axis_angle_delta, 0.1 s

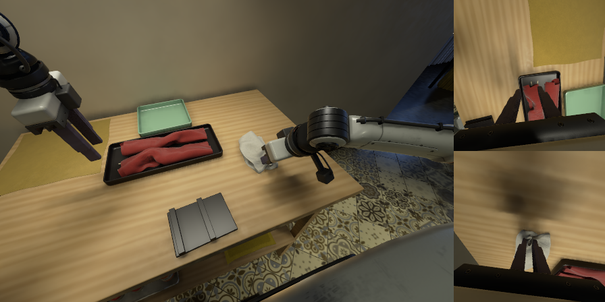R 448 -276 21, 52 1 -86, -1 100 0, 14. L 553 179 128, 10 -5 -99, 99 2 10, 45. Base. Head -20 46. Camera 146 -28 436, 66 -24 -72, -34 -94 0

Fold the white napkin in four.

right position: 0.1 0.2 0.0; rotation: 0.96 -0.25 -0.12 0.1; gripper: 3.2
left position: 0.0 0.0 0.0
base: 0.0 0.0 0.0
